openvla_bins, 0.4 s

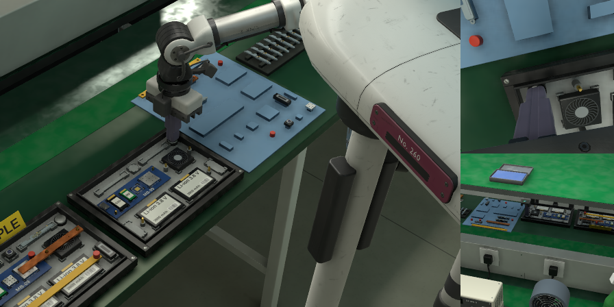R -119 -40 1545, -8 74 67, 78 47 -42, 0. Base. Camera 1040, 7 -74 -67

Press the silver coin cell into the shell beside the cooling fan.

127 138 137 128 128 128 0 128 128 128
